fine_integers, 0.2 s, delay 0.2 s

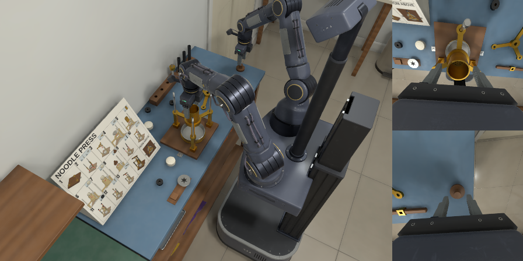R 420 -438 867, 0 0 -100, 0 -100 0, 44. L 429 81 999, 0 0 -100, 1 -100 0, 76. Base. Camera -28 857 2077, 29 -51 -81, -87 -48 -1
42025,-43808,86728,31395,4,-50,4361,42895,8067,99937,-31413,-90,55,7575,0,0,0

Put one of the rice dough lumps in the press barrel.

42026,-43812,86728,31397,5,-50,4361,44989,11854,105817,-31355,-1861,59,5775,1,-2,0
